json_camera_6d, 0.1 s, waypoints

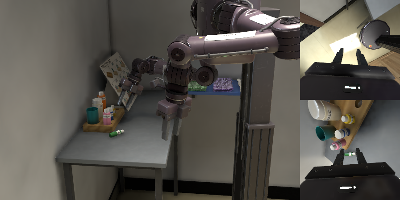R -133 21 1710, -41 91 10, 82 32 48, 37. L 66 107 1098, -10 90 43, 71 -24 66, 41. Base. Camera 688, -2 -95 -32
{"right": {"position": [-0.133, 0.021, 1.710], "rotation": [-0.401, -0.275, 0.874, 0.820, 0.317, 0.477], "gripper": 0.037}, "left": {"position": [0.066, 0.107, 1.098], "rotation": [-0.697, -0.374, 0.611, 0.709, -0.240, 0.662], "gripper": 0.041}, "base": [0.000, 0.000, 0.000]}

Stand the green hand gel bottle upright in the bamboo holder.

{"right": {"position": [-0.130, 0.028, 1.702], "rotation": [-0.269, -0.194, 0.944, 0.860, 0.393, 0.325], "gripper": 0.037}, "left": {"position": [0.066, 0.107, 1.098], "rotation": [-0.709, -0.371, 0.600, 0.698, -0.246, 0.672], "gripper": 0.041}, "base": [0.000, 0.000, 0.001]}
